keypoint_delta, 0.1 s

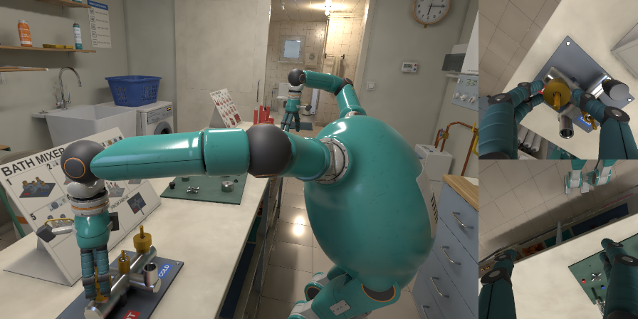R 245 300 1287, 0 100 1, -58 1 -82, 126, tips 0 -75 146, 12 74 147, -12 74 147. L -246 408 453, 0 100 -3, -39 3 92, 43, tips 0 30 145, 12 -30 147, -12 -29 147. Base. Camera 501, 1 33 95, 100 -5 0

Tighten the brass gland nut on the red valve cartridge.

R500501500500499500500499500 L497500500475500483533499516t500500500i500500500m500500500 B500500500
